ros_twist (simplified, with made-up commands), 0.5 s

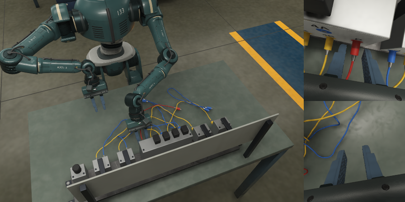R 421 -155 146, 49 1 -87, 2 -100 0, 28. L 627 -6 81, 50 1 -86, 1 -100 -1, 28. Base. Camera 1151 -148 1056, -59 21 -78, 34 94 0

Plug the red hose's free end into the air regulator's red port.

right_twist: {linear: {x: 0.002, y: 0.030, z: -0.002}, angular: {x: 0.00, y: 0.00, z: 0.06}}
right_gripper: {position: 0.028}
left_twist: {linear: {x: -0.110, y: 0.101, z: 0.100}, angular: {x: 0.00, y: 0.01, z: -0.67}}
left_gripper: {position: 0.028}
cmd_vel: {linear: {x: 0.000, y: 0.000}, angular: {z: 0.000}}
